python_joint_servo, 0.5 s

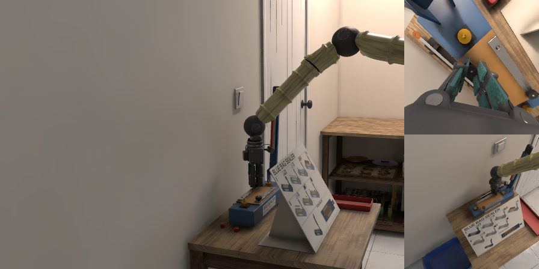R joints 118 56 8 73 -46 -46 -2, 689 -762 102, -1 0 -100, 20 98 0, 20. Torso joints 757. Base. Camera 1433 1053 691, -27 -94 -19, -96 28 -3
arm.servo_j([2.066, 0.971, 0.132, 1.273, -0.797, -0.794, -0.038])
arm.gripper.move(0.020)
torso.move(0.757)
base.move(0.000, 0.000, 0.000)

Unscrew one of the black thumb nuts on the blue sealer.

arm.servo_j([2.072, 0.938, 0.078, 1.273, -0.719, -0.769, 0.245])
arm.gripper.move(0.033)
